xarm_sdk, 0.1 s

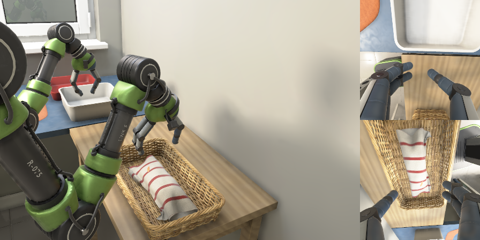R 478 -128 970, 4 17 -98, -98 20 0, 90, tips 0 -54 146, 12 53 147, -12 53 147. L 512 398 954, 0 0 -100, 97 -25 0, 30, tips 0 24 146, 12 -23 147, -12 -23 147. Base. Camera 42 -697 1389, 60 67 -43, 76 -65 5
right.set_servo_cartesian([477.7, -128.0, 970.2, -179.9, 10.1, -101.4])
right.set_gripper_position(608)
right.move_thumb(0.0, -54.3, 145.7)
right.move_index(11.5, 53.2, 147.0)
right.move_middle(-11.5, 52.9, 146.6)
left.set_servo_cartesian([512.4, 397.8, 953.7, -179.9, 0.1, 75.4])
left.set_gripper_position(200)
left.move_thumb(0.0, 24.0, 145.6)
left.move_index(11.5, -22.7, 147.1)
left.move_middle(-11.5, -22.8, 146.9)
base.move(0.0, 0.0, 0.0)

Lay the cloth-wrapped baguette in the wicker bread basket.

finish()
